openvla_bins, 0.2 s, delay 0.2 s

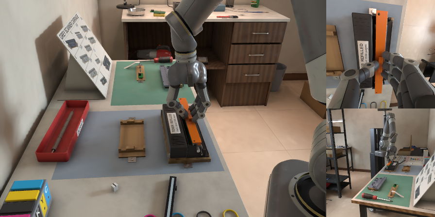R 83 10 877, 10 85 52, 99 -14 3, 5, tips 0 -15 174, 30 12 179, 0 13 178, -30 12 179. Camera 547, 2 -86 -51

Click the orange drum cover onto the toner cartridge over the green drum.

128 129 129 128 128 128 0 128 127 129 128 127 127 128 127 127 128 128 128
